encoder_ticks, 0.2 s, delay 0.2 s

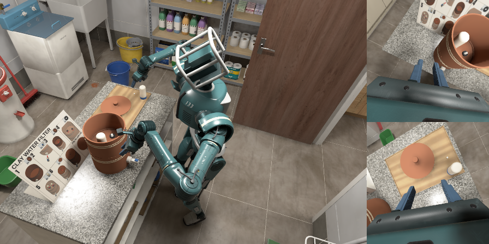R joints 94 111 -95 137 -115 82 76, 298 -470 1052, 31 -28 -91, -74 -67 -4, 66. L joints 94 51 -79 125 -108 80 55, 464 137 1152, 54 -20 -82, -35 -94 0, 26. Torso joints 472. Base. Camera 460 878 2116, -24 -64 -73, -95 30 5
3122,3315,969,3610,744,2981,2914,66,3120,2631,1150,3473,820,2953,2672,26,472,0,0,2048

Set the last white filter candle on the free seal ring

3086,3489,851,3543,645,2747,2692,66,3116,2631,1147,3474,815,2951,2673,26,475,0,0,2048
